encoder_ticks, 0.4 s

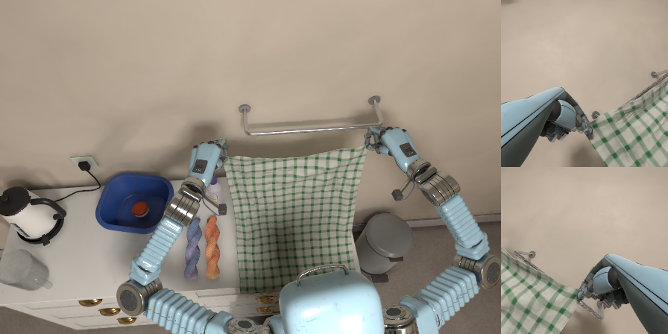R joints 44 70 5 117 69 -65 32, 551 -223 1326, 39 27 -88, 86 23 45, 0, tips 19 83 125, 19 94 128, 6 69 79, -10 65 58, -22 62 51. L joints 44 69 3 119 67 -64 34, 552 209 1320, 39 -28 -88, -86 24 -46, 0, tips 17 -79 126, 18 -94 128, 7 -71 80, -9 -65 57, -22 -62 51. Torso joints 444. Camera -44 156 2232, 52 -2 -86, -7 -100 -2
2545,2850,2105,3381,2831,1312,2408,0,19,83,125,19,94,128,6,69,79,-10,65,58,-22,62,51,2551,2835,2088,3397,2809,1314,2430,0,17,-79,126,18,-94,128,7,-71,80,-9,-65,57,-22,-62,51,444

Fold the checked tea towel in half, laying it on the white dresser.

2499,2787,2067,3383,2687,1408,2387,1,18,102,117,22,70,118,7,68,75,-10,65,58,-21,62,51,2505,2770,2045,3397,2653,1406,2415,0,18,-98,119,22,-73,119,7,-70,76,-10,-65,57,-21,-62,51,444
